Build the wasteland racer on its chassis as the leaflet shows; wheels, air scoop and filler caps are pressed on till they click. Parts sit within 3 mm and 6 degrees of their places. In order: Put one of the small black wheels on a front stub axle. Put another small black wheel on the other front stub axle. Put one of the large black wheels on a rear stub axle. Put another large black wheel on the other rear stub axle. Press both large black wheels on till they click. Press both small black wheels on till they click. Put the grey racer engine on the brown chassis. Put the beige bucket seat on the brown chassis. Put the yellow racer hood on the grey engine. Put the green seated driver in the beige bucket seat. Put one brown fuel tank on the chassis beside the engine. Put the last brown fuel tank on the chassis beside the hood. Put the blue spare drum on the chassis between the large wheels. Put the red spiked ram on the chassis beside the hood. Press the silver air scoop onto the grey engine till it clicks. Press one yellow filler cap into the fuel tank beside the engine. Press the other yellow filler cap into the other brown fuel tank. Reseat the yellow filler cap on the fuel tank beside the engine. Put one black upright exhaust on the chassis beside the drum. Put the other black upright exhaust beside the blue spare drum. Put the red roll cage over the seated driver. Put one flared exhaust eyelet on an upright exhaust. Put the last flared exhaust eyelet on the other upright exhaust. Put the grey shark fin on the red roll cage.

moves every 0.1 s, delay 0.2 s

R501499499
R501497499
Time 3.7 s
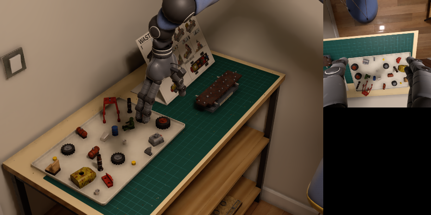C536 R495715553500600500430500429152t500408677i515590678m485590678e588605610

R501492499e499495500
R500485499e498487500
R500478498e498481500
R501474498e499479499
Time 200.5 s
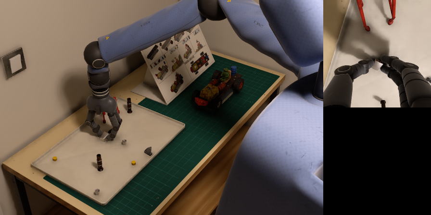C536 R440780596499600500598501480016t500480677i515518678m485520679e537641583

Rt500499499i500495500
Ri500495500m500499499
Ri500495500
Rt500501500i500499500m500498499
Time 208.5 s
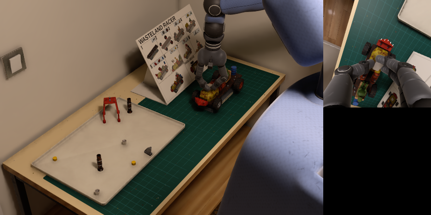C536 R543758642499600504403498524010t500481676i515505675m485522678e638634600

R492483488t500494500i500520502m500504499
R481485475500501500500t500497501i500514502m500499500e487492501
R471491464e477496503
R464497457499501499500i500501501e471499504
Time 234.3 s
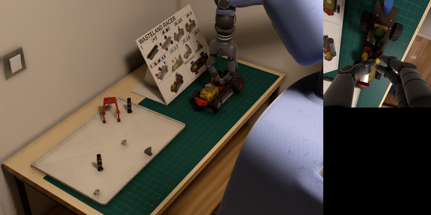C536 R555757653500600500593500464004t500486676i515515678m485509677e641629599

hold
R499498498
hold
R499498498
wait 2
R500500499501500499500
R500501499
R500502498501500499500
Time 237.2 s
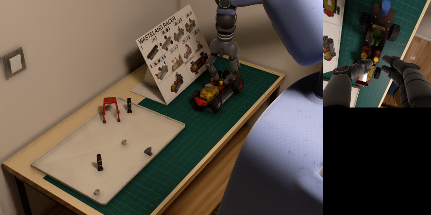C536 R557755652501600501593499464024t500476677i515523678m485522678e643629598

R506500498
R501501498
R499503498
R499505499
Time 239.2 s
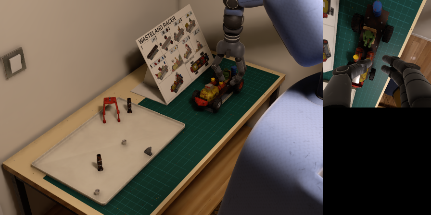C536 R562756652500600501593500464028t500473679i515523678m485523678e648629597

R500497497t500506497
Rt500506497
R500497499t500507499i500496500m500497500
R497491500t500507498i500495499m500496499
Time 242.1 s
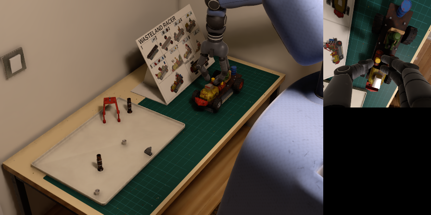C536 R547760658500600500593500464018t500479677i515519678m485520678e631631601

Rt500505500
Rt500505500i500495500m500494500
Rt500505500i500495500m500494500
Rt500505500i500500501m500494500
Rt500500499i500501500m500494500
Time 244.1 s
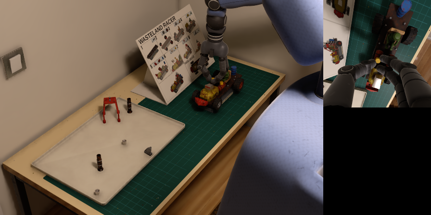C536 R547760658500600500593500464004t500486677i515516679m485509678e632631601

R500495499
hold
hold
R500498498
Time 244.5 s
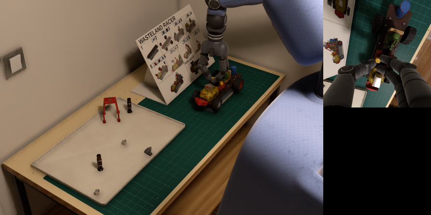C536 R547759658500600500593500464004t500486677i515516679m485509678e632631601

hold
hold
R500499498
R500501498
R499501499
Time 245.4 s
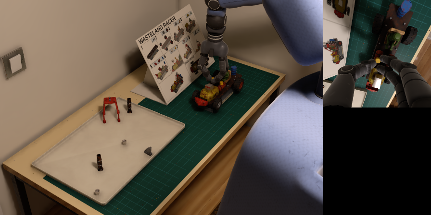C536 R547759658500600500593500464004t500486677i515516679m485509678e631631601

hold
Rt500501499i500497499
R500498499t500501500i500499500
Rt500498500i500502500m500502500
Rt500497500i500503500m500503500
R500498498t500496500i500504500m500505500
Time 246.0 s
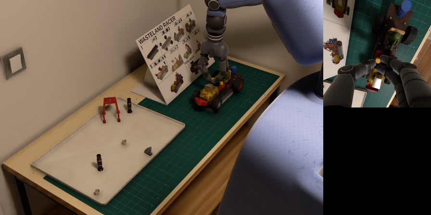C536 R547760658500600500593500464005t500485677i515516679m485509678e631631601

R499496498t500493500i500506500m500509501
R495488497t500495500i500503500
R487480494500501500500i500500499m500506500
R471478490e477491501
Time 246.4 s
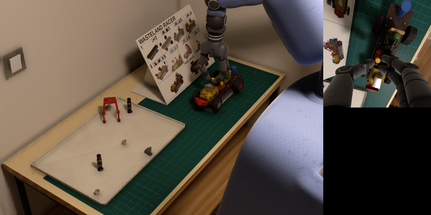C536 R547759658500600500593500464016t500480677i515521679m485516678e631631601

R456482486500502500500e464493502
R447488484500502500500m500501500e456496502
R444492483500503500500e452501502
R443496482500503500500
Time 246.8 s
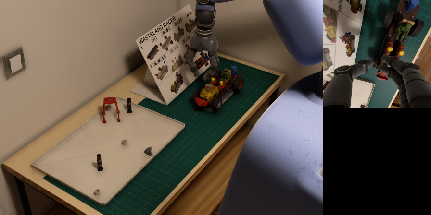C536 R533751654499600500593501462020t500478677i515521678m485520678e624627601

R443498482500502500500
R444500482500502500500
R443501482501502500500
R444504482501503500500
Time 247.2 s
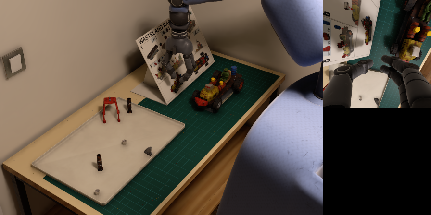C536 R509751648500600500591500459020t500478677i515521678m485520678e604627602

R444505483
R444507483500502501500e446512489
R445509483500502501500
R448511483501502501500
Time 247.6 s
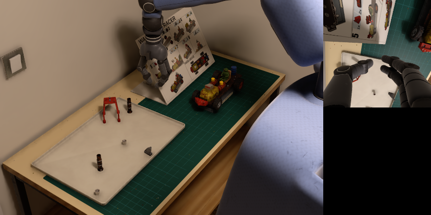C536 R484753641500600500590500456020t500478677i515521678m485520678e582631599

R454513485
R468514490501501500500
R483514493
R494508497
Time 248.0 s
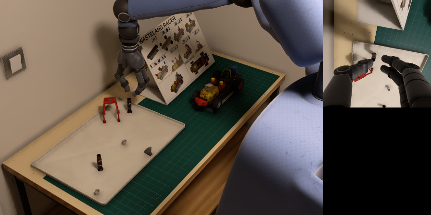C536 R463758636500600500588500453020t500478677i515521678m485520678e561636594

R499502498
R500499498500500501500
hold
hold
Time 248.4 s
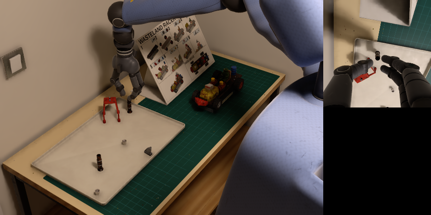C536 R460762635500600500588500453020t500478677i515521678m485520678e556639592

R499501498
R500504497
R500508497
R500510498
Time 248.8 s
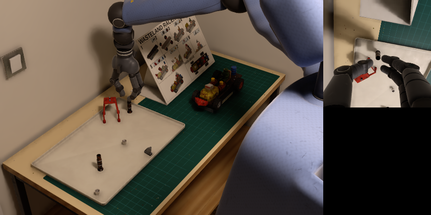C536 R460763635500600500588500453020t500478677i515521678m485520678e556640592

R500511499
R500510499
R500509499
R500508498
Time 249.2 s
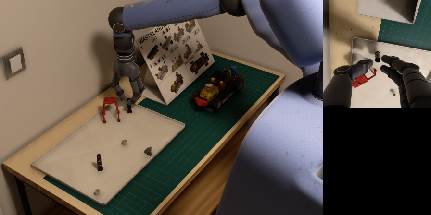C536 R460768635500600500588500453020t500478677i515521678m485520678e555643592

R500504498
hold
hold
hold
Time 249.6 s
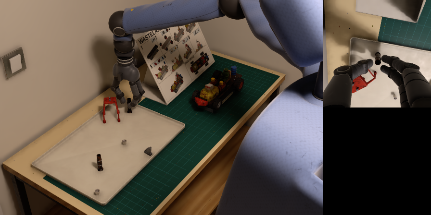C536 R460771635500600500588500453020t500478677i515521678m485520678e555645592

R500499499t500505499i500496500m500496500
Rt500506499i500495500
Rt500506500m500496500
R500499498t500505500i500495500m500495500
Rt500499500i500499500
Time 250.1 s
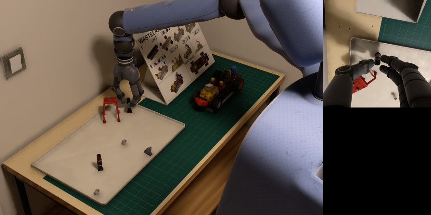C536 R460771635500600500588500453012t500483676i515517678m485517678e555645592

Rm500495500
Ri500500499m500495500
Rm500495500
Rm500495500
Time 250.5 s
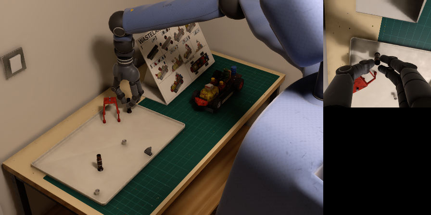C536 R460771635500600500588501453010t500482677i515517678m485512678e555645592

Rt500503499i500498499m500500499
R500497498t500506498i500495499m500498499
R501496498t500509497i500492498m500496498
R502491499m500496498
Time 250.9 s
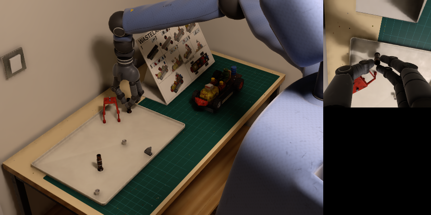C536 R460771635500600500588500453007t500483676i515517678m485508677e555645592

R505485501i500491497
R514476505500501500500m500498499
R526470508500502500500
R538467513500502500500
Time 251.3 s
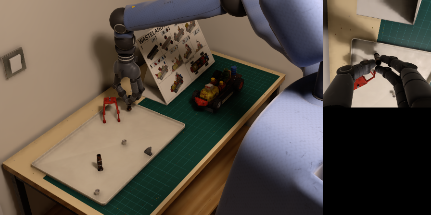C536 R462767635500600500588501453003t500486676i515517678m485504675e556643592

R545468516500503499500e534481510
R548470518499503498500e534482508
R549473517499503498500e535484507
R550476518499503498500e536486506
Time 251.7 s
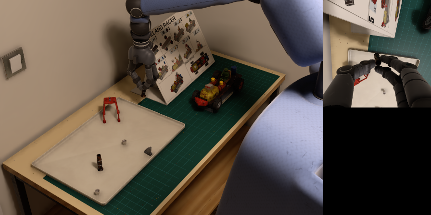C536 R478754642500600501586501449002t500486676i515516678m485504675e571634597

R552476519500503498500
R552478519500503498500
R552481518500503498500
R553483519499503498500
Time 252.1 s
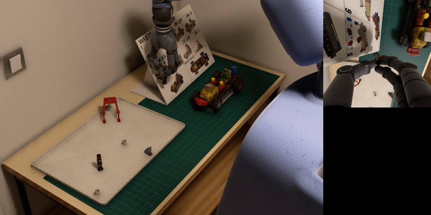C536 R503743651502600501584499445002t500486676i515516678m485504675e594625600

R553484519499503499500
R554486520500503499500
R554487520500503498500e531496499
R553490519500503498500e527497499
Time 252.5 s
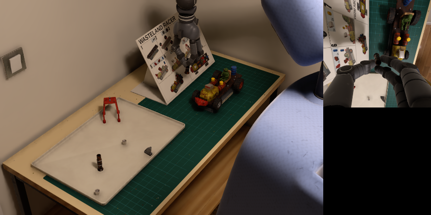C536 R523738658503600500582498442002t500486676i515516678m485504675e607623601

R553493519500503498500e527501499
R554498520500503498500i500490496e526504499
R554504520500503498500e524507499
R552512519e521510500
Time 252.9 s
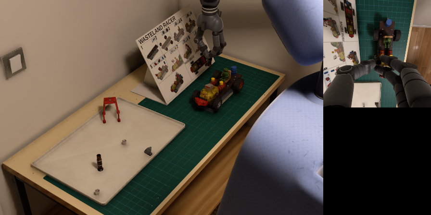C536 R549735668505600499579496438002t500486676i515516678m485504675e626621600

R548520517500502499500
R537529513
R526535509501501499500
R513531504
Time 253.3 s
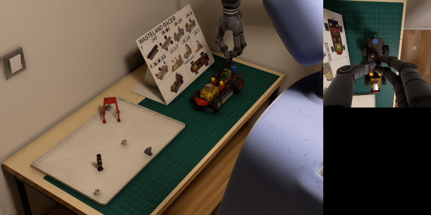C536 R568742675506600499577495436002t500485676i515516678m485504675e634624599

R505521501
R500510498
hold
R500499498
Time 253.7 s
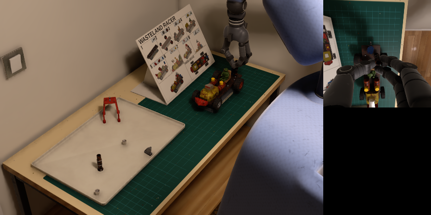C536 R573754677507600499576494436002t500485676i515516678m485504675e636631600

hold
hold
hold
hold
R499499497500500499500
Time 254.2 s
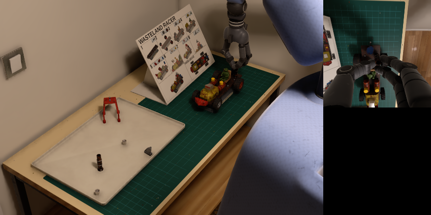C536 R573755677507600499576495436002t500485676i515516678m485504675e636632600

R499501497
R499503498500500499500
R500503498
R499503498
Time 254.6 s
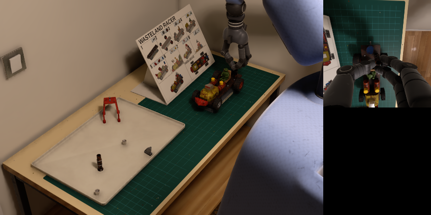C536 R573756677508600499576494436002t500485676i515516678m485504675e636632600

R500502498
R500501498t500505499i500489496
R500500498
hold
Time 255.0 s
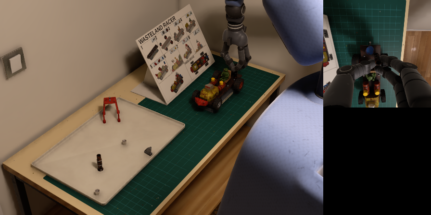C536 R573758677508600499576493436002t500485676i515516678m485504675e635633601

hold
hold
Rt500503499i500493498
R500498499t500501500i500498500
Rt500499500i500501500m500501500
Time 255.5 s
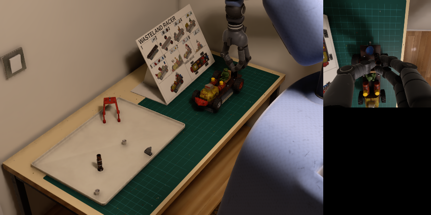C536 R573758677508600499576493436002t500485676i515516678m485504675e635633601

Rt500497500i500502500m500503500
Rt500496500i500503499m500504500
R499496497t500494500i500505500m500508501
R496488495500501500500i500504500m500512502
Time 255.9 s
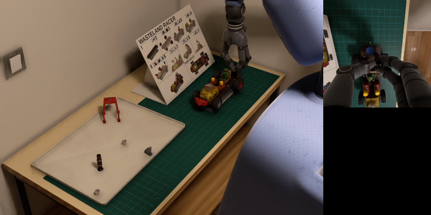C536 R573758677508600499576493436006t500483676i515518678m485505675e635633601

R491479490500503500500i500501500m500511502
R480476480500506500500t500499500i500499500m500508502e494490499
R470478470500508500500m500505501e491492500
R463483464500510500500e488495501
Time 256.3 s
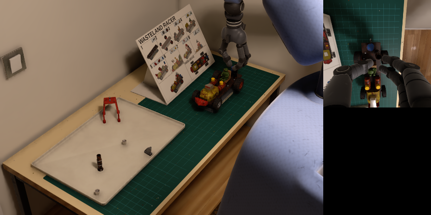C536 R570753675508600499574494433018t500478676i515522678m485516677e635631600

R460487461500512501500e487498502
R458492460500512501500
R459495460500512501500
R459496459500512501500e480502503
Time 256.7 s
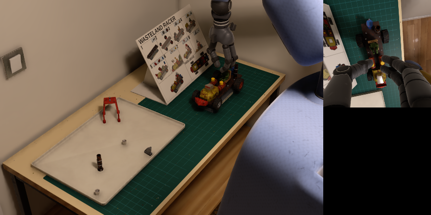C536 R554746660507600499563495423020t500478677i515521678m485520678e633627600

R459496459500511501500e475491501
R458496459500511501500e473489500
R458497459500512501500e474497501
R460499459500512501500e474504502
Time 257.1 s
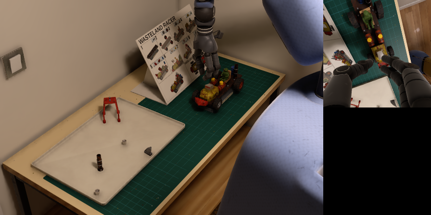C536 R536746644506600499549496413020t500478677i515521678m485520678e626625601

R459500460500511501500e473505502
R459501459500511501500
R458500459500511501500e470506501
R459501459500511501500e463493497
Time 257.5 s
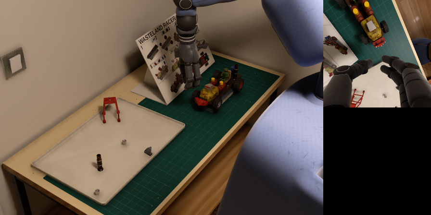C536 R518746627505600499534497406020t500478677i515521678m485520678e615624601

R459502459500511501500e462493496
R459502459500511501500e464502497
R459503460500511501500e465507497
R459503460500511501500e463509496
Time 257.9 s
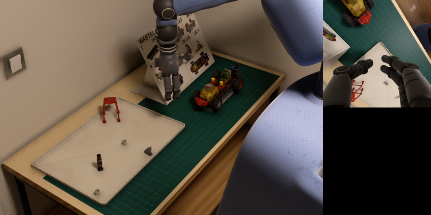C536 R500747610504600499517498402020t500478677i515521678m485520678e600622600

R459503460500511501500e463510495
R459504460501511501500e462511494
R458504459501511501500e460510492
R459505459500510501500e459509490
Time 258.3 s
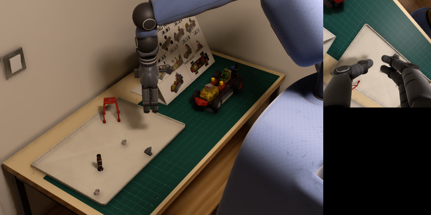C536 R480749592502600499499499400020t500478677i515521678m485520678e579625598

R459506459500510501500e456498485
R460507459501510501500e455498483
R459506460501510501500e456507483
R459508460500509501500e460512484
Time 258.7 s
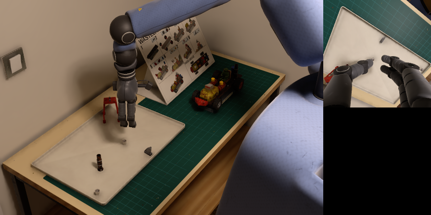C536 R464752577502600499485500401020t500478677i515521678m485520678e565626594

R460510461500508501500
R463511464501507501500
R467512467501505501500
R477513476500503501500
